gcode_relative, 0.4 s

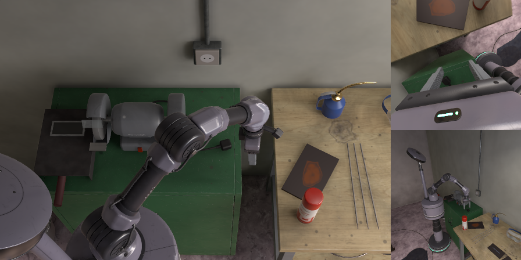R 275 -487 169, -2 -6 -100, -94 35 0, 74. Camera -443 -192 1763, 47 -7 -88, -22 -98 -4

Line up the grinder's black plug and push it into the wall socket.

G91 G1 X68.6 Y46.2 Z-35.6 A-1.1 B0.4 C13.8 S70.2
